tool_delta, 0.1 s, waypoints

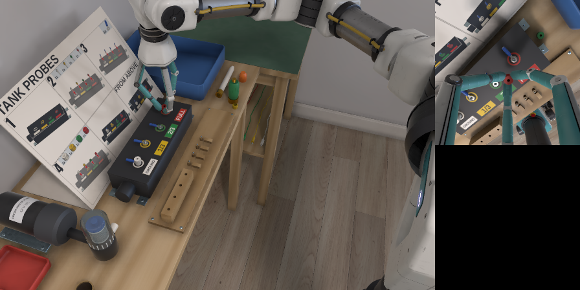R -128 640 721, 0 100 0, 100 0 -3, 9, tips 0 -10 199, 10 6 199, -9 6 198. Base. Camera 741, 1 73 68, 100 -1 0

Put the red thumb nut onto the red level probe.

R527496511500501485491t501511496i481490491m515492494 B500501500
